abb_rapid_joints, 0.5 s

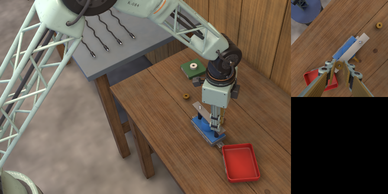R joints 8 40 103 0 37 47, 791 -102 121, 0 0 -100, 82 58 0, 24. Torso joints 161. Camera 313 -652 1140, 24 60 -76, 86 -50 -12
MoveAbsJ [7.6,39.8,103.5,-0.2,36.8,47.3], vmax, fine, tool0;
g_MoveTo 24.5;
Set_torso [161.0];

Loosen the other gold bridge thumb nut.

MoveAbsJ [7.6,39.8,103.5,-0.2,36.7,-0.1], vmax, fine, tool0;
g_MoveTo 15.0;
